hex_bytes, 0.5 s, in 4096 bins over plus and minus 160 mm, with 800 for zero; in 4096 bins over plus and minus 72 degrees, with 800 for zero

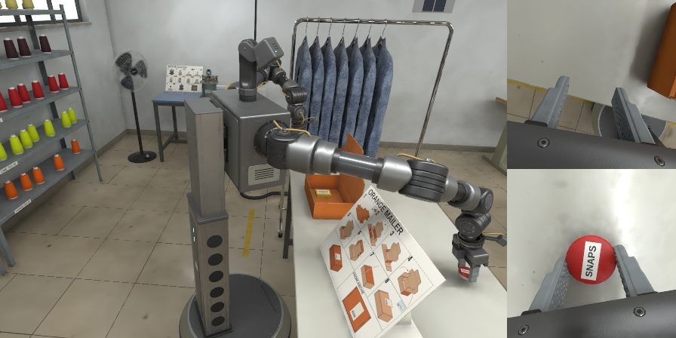R 715 754 767, 24 97 0, -1 0 -100, 50. L 270 645 1487, 26 97 0, -1 0 -100, 49. Base. Camera 795, 1 45 89, 100 -2 0

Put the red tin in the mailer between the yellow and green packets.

5D94EC3CB800800800A0B8008008008008008008D1800800800
